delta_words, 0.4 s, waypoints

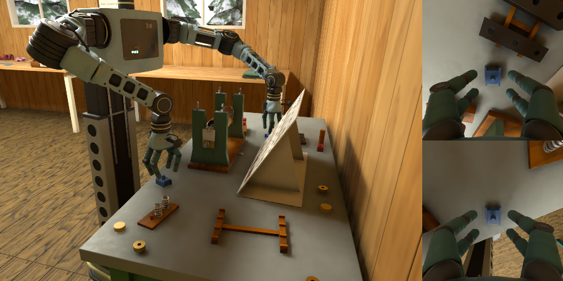R -151 429 856, 0 100 0, -68 0 -73, 49, tips 19 -33 131, 19 33 131, -19 33 131, -19 -33 131. L 280 431 1292, 0 100 0, 16 0 -99, 50, tips 18 33 131, 19 -33 130, -19 -33 131, -19 33 131. Base. Camera 481, 0 36 93, 100 -1 0

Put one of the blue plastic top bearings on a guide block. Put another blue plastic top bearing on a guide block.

R left 1 down 35 near 1 cw 1 open 1t500500500i500500499m500500499r500500500 L left 1 down 33 tipaway 0 open 1t500500500i500500500m500500500r500500500 B500500500
